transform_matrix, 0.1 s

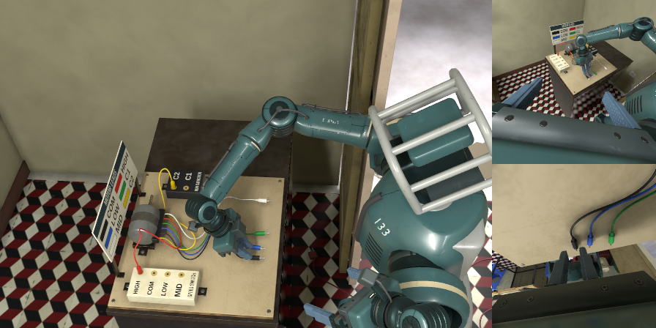R 430 -49 48, -48 -4 -88, 3 -100 2, 21. L 225 239 372, 67 -53 -52, -67 -74 -11, 110. Base. Camera 278 816 1398, 10 -65 -75, -99 -10 -5
right matrix: 0.876 0.031 -0.481 0.430 0.016 -0.999 -0.037 -0.049 -0.482 0.025 -0.876 0.048; gripper: 0.021
left matrix: 0.331 -0.666 0.668 0.225 -0.421 -0.738 -0.527 0.239 0.845 -0.107 -0.525 0.372; gripper: 0.110
base: 0.000 0.000 0.000

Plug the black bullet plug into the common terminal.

right matrix: 0.876 0.023 -0.482 0.427 0.008 -0.999 -0.033 -0.051 -0.482 0.025 -0.876 0.038
left matrix: 0.331 -0.666 0.668 0.225 -0.421 -0.738 -0.527 0.239 0.845 -0.107 -0.524 0.372
